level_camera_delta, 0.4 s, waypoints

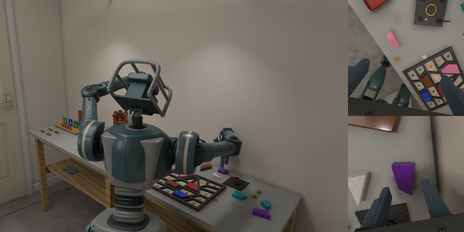R 348 711 1508, 0 100 0, 61 0 80, 47. L -180 389 1496, 0 100 0, 99 0 14, 110. Base. Camera 764, 1 26 97, 100 -4 0

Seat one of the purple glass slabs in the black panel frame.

R498534499500499500500 B500500500
